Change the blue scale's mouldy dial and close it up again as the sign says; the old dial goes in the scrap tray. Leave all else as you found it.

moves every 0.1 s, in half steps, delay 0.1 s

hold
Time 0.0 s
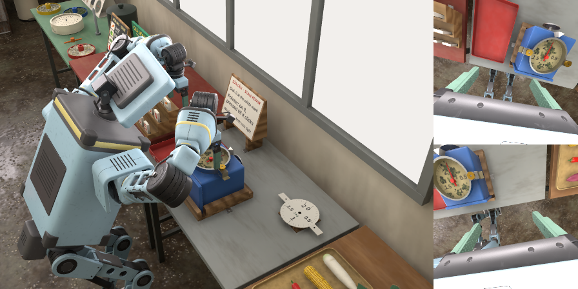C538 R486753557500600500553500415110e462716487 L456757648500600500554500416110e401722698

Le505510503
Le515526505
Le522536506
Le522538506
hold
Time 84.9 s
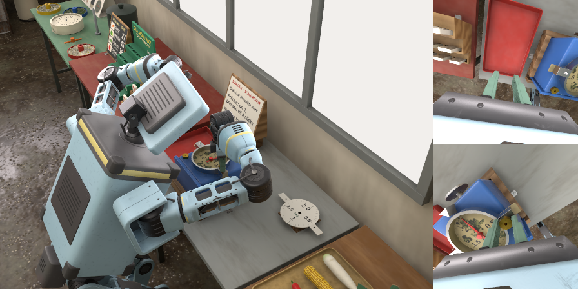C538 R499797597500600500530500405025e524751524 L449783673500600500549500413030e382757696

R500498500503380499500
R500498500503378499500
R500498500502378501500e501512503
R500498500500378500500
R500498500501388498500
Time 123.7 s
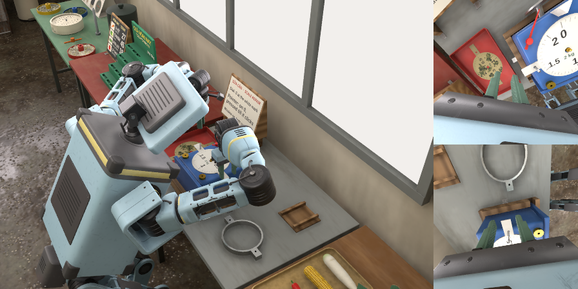C538 R505796582501600501413502450042e524740507 L479791654500600500473500404024e412749689

R544520380e489530370 L560512445e565498464
R544532384e481536375 L535508469
R543546392e474544385 L514506488
R542562400e470550401 L503504499
R542578411e468552415
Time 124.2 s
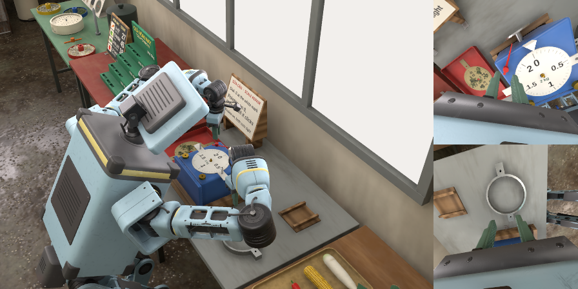C538 R517803551500600501413501450042e520748473 L493794642500600501474500404024e428748681

R539590423e469548433 L500502500
R537594433e473542445
R531584446 L500500500
R523562462
R512538477500502500500
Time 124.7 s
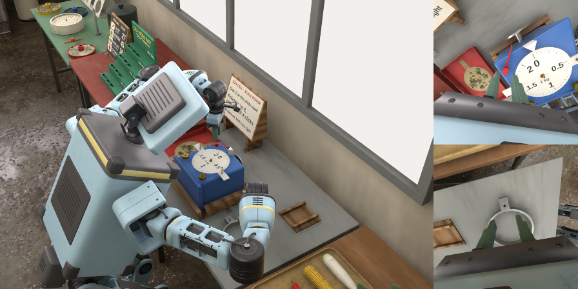C538 R527826531500600500413500450042e512760456 L493794641500600500474500404024e428748681

R506518492
R503506499
hold
R500502500
hold
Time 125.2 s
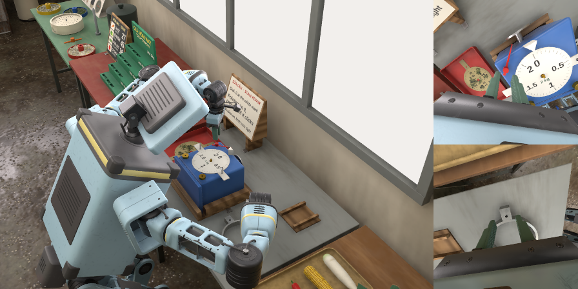C538 R529831528500600500413500451042e511762454 L493794642500600500474500404024e428748681

hold
hold
L500516500
L500530500
L500542500
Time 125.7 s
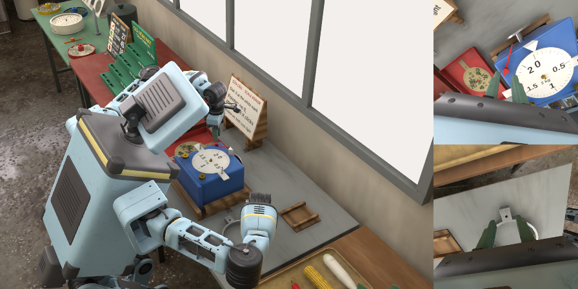C538 R529831528500600500413500451042e511762454 L493797642500600500474500404024e428749681

L500542500
L500536500
L500522500
L500512500
hold
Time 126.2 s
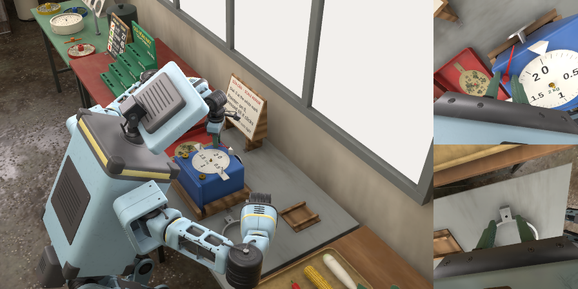C538 R529831528500600500413500451042e511762454 L493805642500600500474500404024e428754682

hold
L500498500498500499476
hold
L500500500
hold
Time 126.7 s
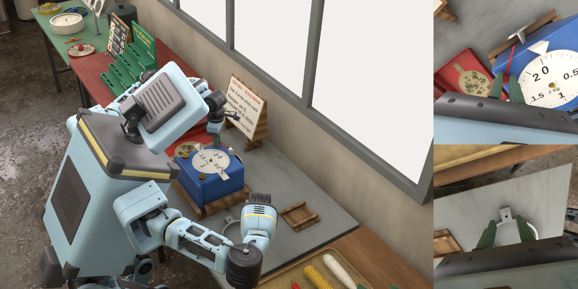C538 R529831528500600500413500451042e511762454 L493805642500600500474500404014e427754682

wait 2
L500480500
L500462496500494500500
L496456474500474500500
L489466450502450501500e514462482
L485480431500428500500e518460477
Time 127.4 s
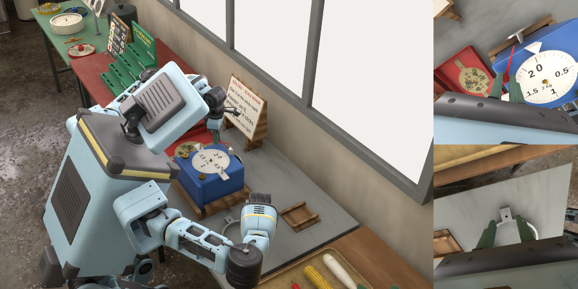C538 R529831528500600500413500451042e511762454 L492798638500600500487500401014e429749680

L483496421499418502500e522466474
L484508430499426502500
L488510445500440500500
L493510469498464499500
L498506490
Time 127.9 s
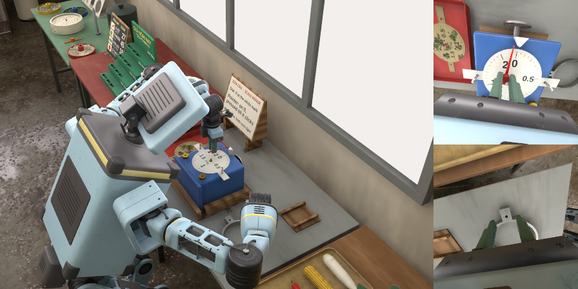C538 R529831528500600500413500451042e511762454 L488798621500600501547501412014e434744674

L500504500
hold
L500502500
L500502500
hold
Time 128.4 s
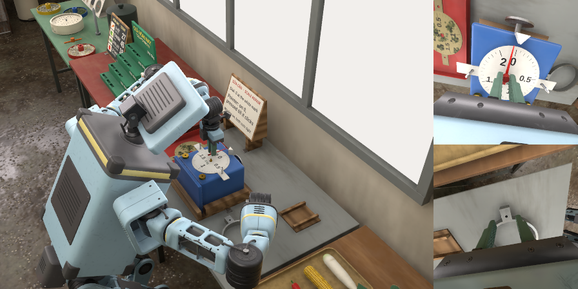C538 R529831528500600500413500451042e511762454 L488799620500600500549500413014e434744675

hold
hold
L496502490
L492504477500498500500
L492508477
L495510487
